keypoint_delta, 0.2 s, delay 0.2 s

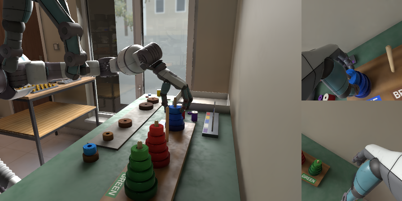R -174 32 315, 0 100 0, 94 0 -34, 119, tips 21 -14 152, 30 130 154, 6 130 155. L 101 277 803, 0 100 0, -96 0 27, 48, tips 22 -23 153, 30 -89 154, 6 -92 155. Base. Camera 1246, 0 29 96, 100 1 0

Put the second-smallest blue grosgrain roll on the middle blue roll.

R500500500t500500500 L500500501496500501504500498t500501500i500499500m500499500 B500500500
